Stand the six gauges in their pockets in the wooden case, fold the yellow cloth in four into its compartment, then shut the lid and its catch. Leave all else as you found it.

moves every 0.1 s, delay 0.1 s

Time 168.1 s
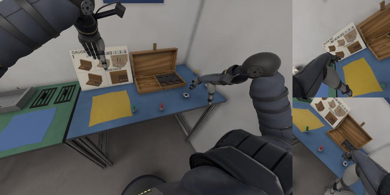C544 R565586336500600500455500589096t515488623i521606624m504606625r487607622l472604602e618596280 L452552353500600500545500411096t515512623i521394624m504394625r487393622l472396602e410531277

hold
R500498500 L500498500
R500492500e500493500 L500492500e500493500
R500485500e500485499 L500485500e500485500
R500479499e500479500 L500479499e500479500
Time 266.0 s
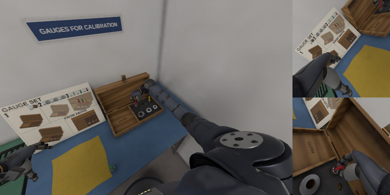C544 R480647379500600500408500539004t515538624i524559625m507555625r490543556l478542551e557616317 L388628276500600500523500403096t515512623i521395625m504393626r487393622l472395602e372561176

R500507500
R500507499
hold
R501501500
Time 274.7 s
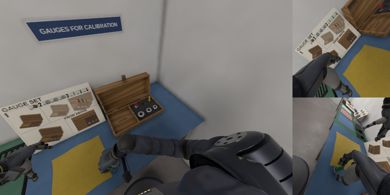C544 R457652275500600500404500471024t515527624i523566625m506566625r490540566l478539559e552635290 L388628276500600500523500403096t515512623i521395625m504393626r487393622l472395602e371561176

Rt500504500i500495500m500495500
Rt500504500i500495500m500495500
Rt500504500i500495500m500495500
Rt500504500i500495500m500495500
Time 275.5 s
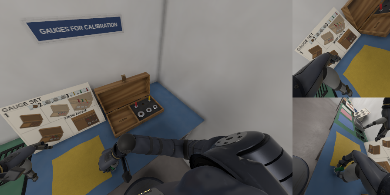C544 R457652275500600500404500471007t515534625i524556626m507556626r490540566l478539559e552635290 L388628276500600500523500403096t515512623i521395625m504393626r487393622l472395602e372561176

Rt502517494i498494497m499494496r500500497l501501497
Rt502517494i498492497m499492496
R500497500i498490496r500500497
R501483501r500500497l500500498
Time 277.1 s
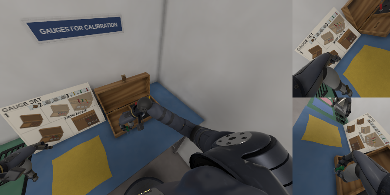C544 R474640327500600500400500502004t515537624i524556625m506555625r490542556l478542551e567623306 L388628276500600500523500403096t515512623i521395625m504393626r487393622l472395602e371561176

R517500553500509500500
R517499553501510500500
R518500552501510500500
R518500553501510500500
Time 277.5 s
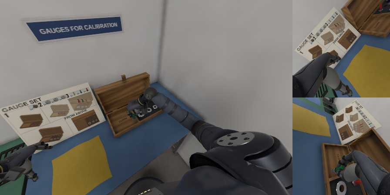C544 R481640349500600500401500516004t515537624i524556625m506555625r489543556l478542551e569619311 L388628276500600500523500403096t515512623i521395625m504393626r487393622l472395602e372561176

R518500553500510500500
R517499553500510500500
R517499552501509500500
R515500546501508500500
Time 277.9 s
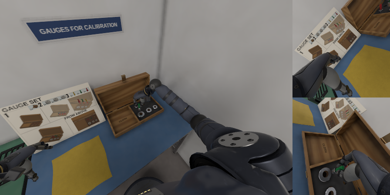C544 R488640372500600499405500530004t515537624i524556625m506555625r489543556l478542551e567614317 L388628276500600500523500403096t515512623i521395625m504393626r487393622l472395602e371561176

R513502539501507500500
R509508526501505499500
R505514513
R501511504500501500500
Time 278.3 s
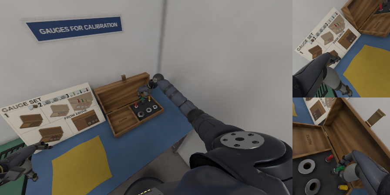C544 R493642386500600500407500538004t515537624i524556625m506555625r489543556l478542551e565611320 L388628276500600500523500403096t515512623i521395625m504393626r487393622l472395602e371561176

hold
hold
hold
hold
hold
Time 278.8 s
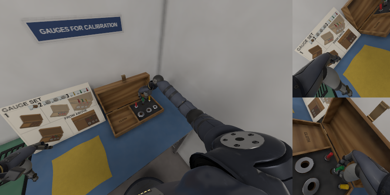C544 R493644387500600500408500539004t515537624i524556625m506555625r489543556l478542551e564612320 L388628276500600500523500403096t515512623i521395625m504393626r487393622l472395602e371561176

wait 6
Rt500515495i497489496m500494497
hold
hold
hold
hold
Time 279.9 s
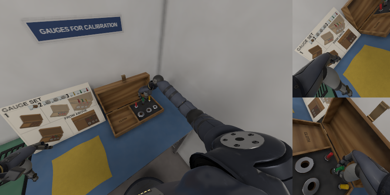C544 R493644387500600500408500539004t514536624i523556625m506556625r489543556l478542551e564612320 L388628276500600500523500403096t515512623i521395625m504393626r487393622l472395602e371561176

hold
hold
hold
hold
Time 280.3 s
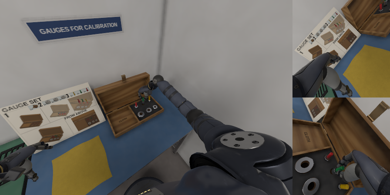C544 R493644387500600500408500539004t514536624i523556625m506556625r489543556l478542551e564612320 L388628276500600500523500403096t515512623i521395625m504393626r487393622l472395602e371561176

Rt503516494i498490496
hold
hold
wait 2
R499502500
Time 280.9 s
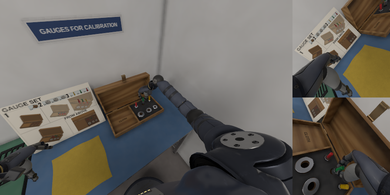C544 R493644387500600500408500539004t514536624i523556625m506556625r489543556l478542551e564612320 L388628276500600500523500403096t515512623i521395625m504393626r487393622l472395602e371561176

R499504500
R499506499
R500507500
R500507500
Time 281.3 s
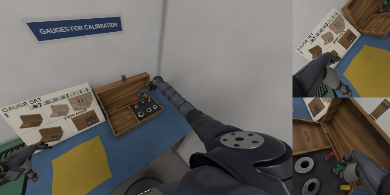C544 R493647387500600500408500539004t514536624i523556625m506556625r489543556l478542551e564612319 L388628276500600500523500403096t515512623i521395625m504393626r487393622l472395602e371561176

R500506500
R500506500
R501506500
R501504499
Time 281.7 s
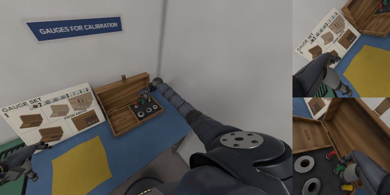C544 R493649387500600500408500539004t514536624i523556625m506556625r489543556l478542551e564613319 L388628276500600500523500403096t515512623i521395625m504393626r487393622l472395602e371561176

hold
R500500500
hold
hold
hold
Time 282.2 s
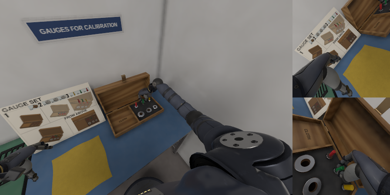C544 R493650387500600500408500539004t514536624i523556625m506556625r489543556l478542551e564613318 L388628276500600500523500403096t515512623i521395625m504393626r487393622l472395602e371561176

hold
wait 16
Rt504515495i498489496m500494498
hold
hold
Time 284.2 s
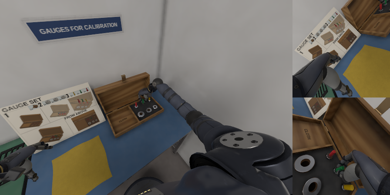C544 R493650387500600500408500539004t515536624i523556626m506555625r489543556l478542551e564613318 L388628276500600500523500403096t515512623i521395625m504393626r487393622l472395602e372561176

hold
hold
hold
Le500502500
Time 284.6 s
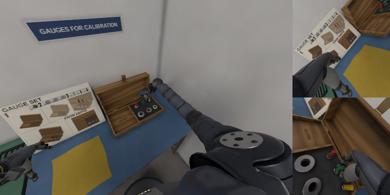C544 R493650387500600500408500539004t515536624i523556626m506555625r489543556l478542551e564613318 L388628276500600500523500403096t515512623i521395625m504393626r487393622l472395602e371561176

Le500502500
Le500501501
Le499501501
L501500500e499500501
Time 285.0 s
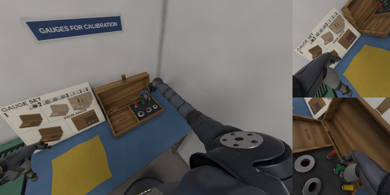C544 R493650387500600500408500539004t515536624i523556626m506555625r489543556l478542551e564613318 L388627276500600500523500403096t515512623i521395625m504393626r487393622l472395602e372561176

Le499501501
Rt501515495i498488495 Le500501501
L500500500e500500500
Le500500500
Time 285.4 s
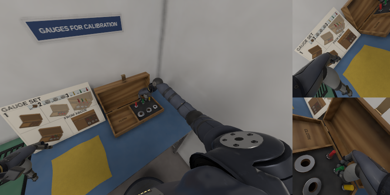C544 R493650387500600500408500539004t515536624i523556625m506555625r489543556l478542551e564613319 L388627276500600500523500403096t515512623i521395625m504393626r487393622l472395602e371561176

Le500500500
Le501500500
Le500500500
Re500499500 Le501505499
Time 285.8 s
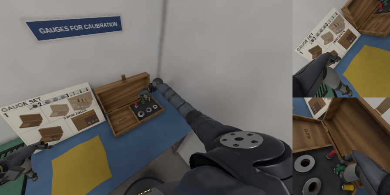C544 R493650387500600500408500539004t514536624i524556625m506555625r489543556l478542551e564613319 L388627276500600500523500403096t515512623i521395625m504393626r487393622l472395602e371561176

Re500498500 Le503515496
L500501499e512554489
L498501499500500500500e531607488
L494501495e557648496
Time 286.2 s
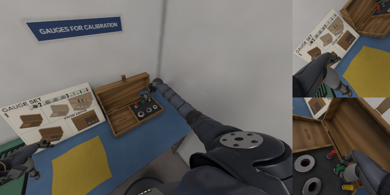C544 R493650387500600500408500539004t514536624i524556625m506555625r489543556l478542551e564613319 L390627278500600500520500402096t515512623i521395625m504393626r487393622l472395602e371566177

Le584663515
Le592640536
L496504489e570590537
hold
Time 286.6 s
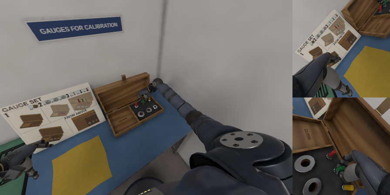C544 R493650388500600500408500539004t514536624i524556625m506555625r489543556l478542551e564613319 L388628276501600501522501403096t515512623i521395625m504393626r487393622l472395602e400621185

hold
hold
hold
hold
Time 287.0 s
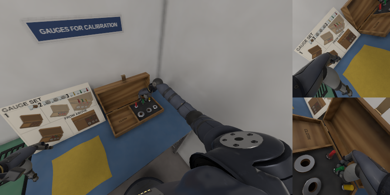C544 R493650387500600500408500539004t514536624i524556625m506555625r489543556l478542551e564613319 L388628276500600500522500403096t515512623i521395625m504393626r487393622l472395602e401623186

hold
hold
Lr500501500
Li501499500m501500500r500519501l500506503
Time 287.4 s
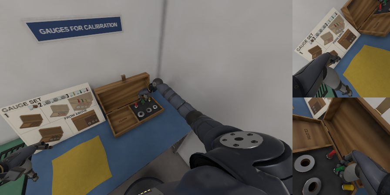C544 R493650387500600500408500539004t514536624i524556625m506555625r489543556l478542551e564613318 L388628276500600500522500403096t515512623i521395625m504393626r487393622l472395602e401623186

Li502499500r501552487l503533507
Li503499500m502500500r502562462l507560489
Lr502544446l507558460
Lr501516458l502531454
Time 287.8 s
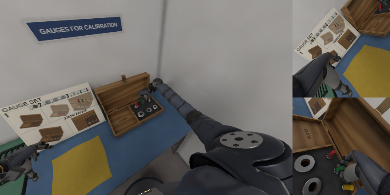C544 R493650387500600500408500539004t514536624i524556625m506555625r489543556l478542551e564613318 L388628276500600500522500403096t515512623i523394624m505393626r489453598l478444602e401623186

Ll501506470
Lr501500495l501498489
Rt502513496i498491496m500496498 Lr501500498l501500496
Rt501505499i499497499m500498499 Ll501500498
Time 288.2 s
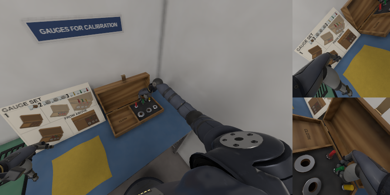C544 R493650387500600500408500539004t514536624i524556625m506555625r489543556l478542551e564613318 L388628276500600500522500403096t515512623i524394624m506393626r490460567l479461561e401623186

Rt500499500i500501500m500501500 Lr500500499l500500499
Rt500498500i500502500m500502500
Rt500497500i500503500m500503500
Rt500496500i500504500m500504500
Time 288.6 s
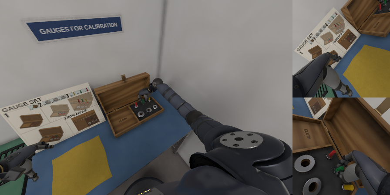C544 R493650387500600500408500539009t514533624i524558625m506557625r489543556l478542551e564613319 L388628276500600500522500403096t515512623i524394624m506393626r490460566l478461560e401623186

Rt500492500i500510500m500511500r500498503l500500502
Rt500494500i500508500m500509500r500498506l501498505
Rr501498506l501497505
Rr500500503l501498505
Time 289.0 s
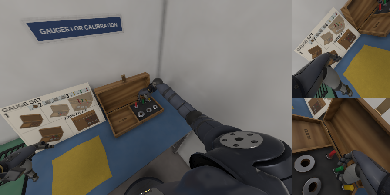C544 R493650387500600500408500539025t514527624i524567625m506567625r490541560l478541554e564613319 L388628276500600500522500403096t515512623i524394624m506393626r490460566l478461560e401623186

R500498500t501500500r500500502l500500503 L500501499t500492502i500503501m500504500
R500487500r500500502l500500502e499499501 L502511492501499501500t500484501i500511501m500512500
R499474498t501497500i500503500m500503500r500499503l500500502 L505524484503497501500t500485501i500514501
R492474487501501500500t500489500i500511500m500511500r500500502 L507535477504496501500t500489500i500512500m500511500
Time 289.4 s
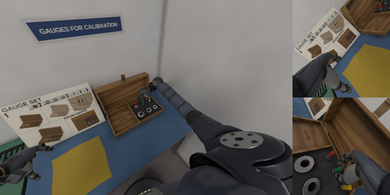C544 R493645387500600500408500539027t515526624i524568625m506568625r490540564l478539558e564613319 L389633272500600502524502403079t515498625i524405626m506403626r490460566l478461560e407625180

R484482474501502501500t500488500i500511500m500511500r500500502 L508539473505496501500t500489500i500510500m500512500
R477492462500503501500 L507537475504497502500t500494500i500511500m500512500
R473498456500504501500i500503500 L506530481503497502500t500494500i500510500m500511500e541500474
R470500454500505501500t500499500 L503519489502498501500t500496500i500504500m500505500e526500486
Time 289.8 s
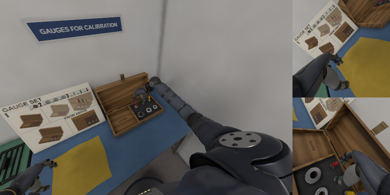C544 R484640373499600501410498543049t515514624i524579625m506579626r490540566l478539559e564617315 L392648263497600508529508405057t515490625i524418626m506417626r490460566l478461560e426626166

R469500454500504501500 L501510496i500503500m500504500
R470500453500504501500 Lt499500500m500501500
R470501453501504501500 Lt500495499i499505499m500504499r500500499l500500498
R470500453501504501500 L500500500t500499500i500501500m500502500r500499500l500500499
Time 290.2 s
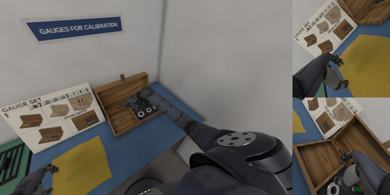C544 R471640353497600502413497549049t515514624i524579626m506579626r490540566l478539559e560624308 L392650262497600508530509405050t515487624i524422625m506421625r490460566l478461560e429626164

R470499453500504501500 Li500499500m501500500r500500501
R470500453500504501500 Lm500499500r500500501
R470501453501504501500 Lm500499500
R470500453501504501500
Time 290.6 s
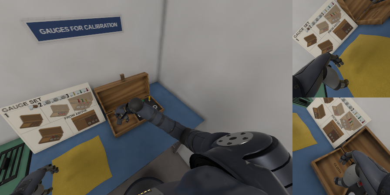C544 R458640333496600503416495554049t515514624i524579626m506579626r490540566l478539559e550630300 L392650262497600508530509405050t515486625i524421625m506421625r490460566l478461559e429626164

R471499453500504501500e476505490
R471500453500504501500e479498502
R471500454501504501500e475499498
R470500454501504501500e469504486
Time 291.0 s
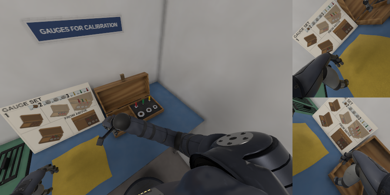C544 R447640315495600505419493559049t515514624i524579626m506579626r490540566l478539559e543631298 L392650262497600508530509405050t515486625i524421625m506421625r490460566l478461559e429626164

R470501453500504501500e466505477 L500500500
R471504453500504501500e468505474
R473508456500504501500e473502480
R481518469e486499494
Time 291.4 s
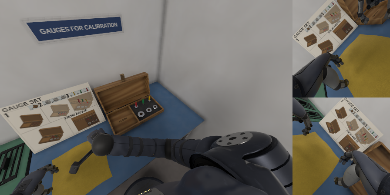C544 R435641295494600505423492563049t515514624i524579626m506579626r490540566l478539559e529633290 L392651262497600508530509405050t515486625i524421625m506421625r490460566l478461559e429626164

R491526485501501501500e500500499
R498522496
R500511499
R500504500
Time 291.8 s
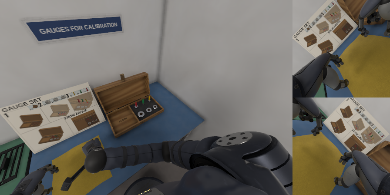C544 R431650289493600506424490565049t515514624i524579626m506579626r490540566l478539559e527633287 L392650262497600508530509405050t515486625i524421625m506421625r490460566l478461559e429626164

hold
hold
hold
hold
hold
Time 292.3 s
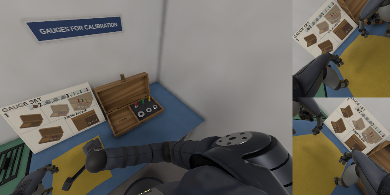C544 R431650289493600506424490565049t515514624i524579626m506579626r490540566l478539559e527633287 L392650262497600508530509405050t515486625i524421625m506421625r490460566l478461559e429626164

R500509499500502500500 L502509501500502500500
R500519499500503500500 L504519502500503500500
R500523500 L504523501
R501520500500501500500 L502520500
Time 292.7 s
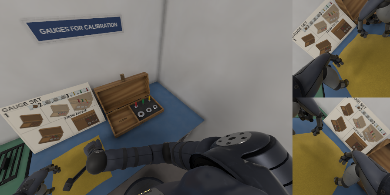C544 R431656289493600506426491567049t515514624i524579626m506579626r490540566l478539559e529634286 L393656263497600508527509404050t515486625i524421625m506421625r490460566l478461559e431626164

R501514500 L501514500
R500509500 L500509500
R499506500 L499507500
R500505500 L500505500
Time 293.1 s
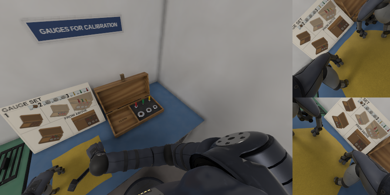C544 R431661289493600506426491567050t515514624i524579626m506579626r490540566l478539559e530635285 L393661262497600508527509404050t515486625i524421625m506421625r490460566l478461559e432626163

R500505500 L500504500
hold
hold
R495503508 L495503508
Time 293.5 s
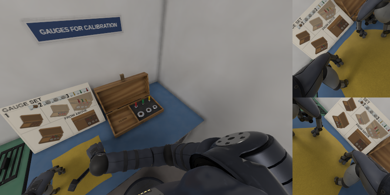C544 R430661289493600506426491567049t514515624i524579626m506579626r490540566l478539559e529635285 L393662263497600508527509404050t515486624i524421625m506421625r490460566l478461559e431626164

R491502515 L491502514
R489502519t501502500e494495511 L488502518
R489502519 L488502518t499493500
R491502518t500507500 L489502517501501500500t499491499
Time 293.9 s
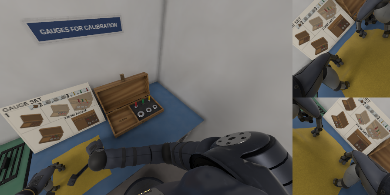C544 R427661294493600506426491567055t516509624i524579626m506579626r490540566l478539559e526633288 L390661268497600508527508404056t516492625i524421625m506421625r490460566l478461559e427629170

R492502516t499508500 L490502515t499489499
R492502514t499509500 L491502513t499489499
R493502512t499509500 L493501511t499491500
R496502508t499509500 L496501508
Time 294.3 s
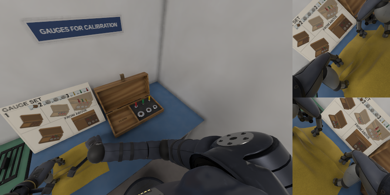C544 R424661299493600506426491567053t516510625i524579626m506579626r490540566l478539559e525632290 L387662273498600508527509404051t516487624i524421625m506421625r490460566l478461559e424630174

R498502505t499510500 Lt499495500
Rt498509499
Rt498509499
Lt500499500
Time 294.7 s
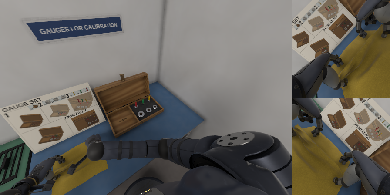C544 R423661300493600506426491567050t516514625i524579626m506579626r490540566l478539559e524631290 L386662274497600509526509404046t515482624i524421625m506421625r490460566l478461559e423630175

hold
Rt499504500 Lt500501500
R500500502 L499500500
R500498502t499502500 L499497500t500502500
R503498499499500498500 L499497496498499499500
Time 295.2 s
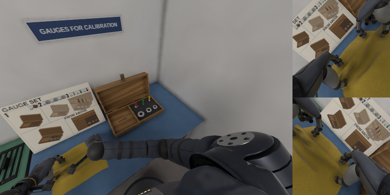C544 R424661301493600506427491567044t514519624i524579626m506579626r490540566l478539559e524631290 L386661274498600509526509404047t515483624i524421625m506421625r490460566l478461559e423630175

R510501495496501495500t500497500 L500501490494498498500t500502500e500499500
R511503494495502495500t501498500i500498500m500498500 L500504488493498498500t501497500i500501500m500501500e500499500
R506504497 L501503493t501491499i500504499m500504499r500500498l501499499
Rt501501500i500499500m500499500 L500502498499500500500t500496500i500505500m500505500r500500499l501500500
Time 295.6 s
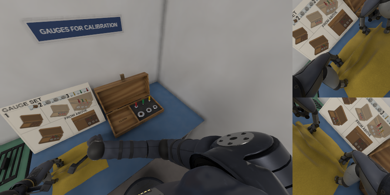C544 R427662299499600501427498569044t514518624i524578626m506578626r490540566l478539559e525632289 L386662270500600501529501404044t515481624i524422625m506422625r490460566l478461559e423630175

Rt501509499i500496499m500496499r500500499l501500499 Lt500497500i500502500m500502500
Rt501503500i500496500m500496500r500500501l501500500 L500501501t501488498i499507500m500507499r500500499l500500499
R500502500500499500500t501504500i500495500m501495500 Lt502476494i499512498m500512497r500500497l500500497
R499502500t500503500i500496500m501496500r500500501 L500501501500501500500t502473492i499514497m500513496
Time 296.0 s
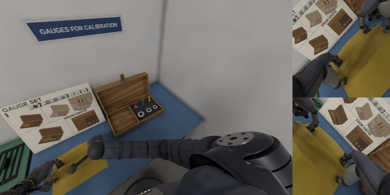C544 R427662299499600501427499568038t514521624i524574625m506573625r490540566l479539559e525632290 L386662270500600501529501404023t516469622i523430625m506430624r490460564l479461558e423630175

Ri500495500m500495500 Lt502480493i499512497m500511497r500500497l501499497
Rt501504500i500495500m500495500 Lt501489496i499509498m500508498r500500497
Ri500496500m500495500 Li499507499m500506499l501499498
Rt501510500i500495500m500495500 Lt500492498i499508499m500506499r500500497l500500498
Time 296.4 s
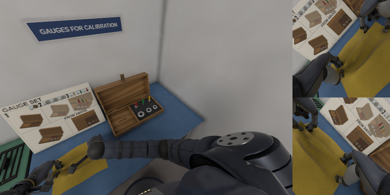C544 R427662299499600501427499568032t514521624i524568625m506568625r490540566l479539559e524631290 L386663270500600501528501404000t517454618i522439623m506440622r490460561l479460555e422630175

Rt501505500i500495500m500495500 Lt500491497i499509498m499507498l500500498
R499502500t501501500i500495500m500495500 L500501500t500489496i499510497m499508498r500499497l500500498
Ri500495500m500495500 Lt501488495i499511496m499509497l500499498
R499503501500499500500t502515497i499496499m500496498r500500498l500500499 L500501501500501500500m500509497
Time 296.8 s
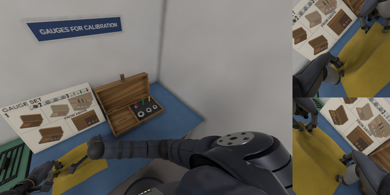C544 R427662298499600501427499568025t514521625i524562625m506562625r490540566l479539559e524631290 L386663270499600501528501404000t517454619i522439624m505441623r491459558l479460552e422630175

Rt503526493i499492497m499492496r500500497l500500497 Li499512496m500509496r499499499
Rt504534489i498489495m499490494 Lt500487494l500499499
Rt503525491i499490496m499491496r500500497 Lm500509496r499499499
R499500500r500500497l501500498 Lr500499499
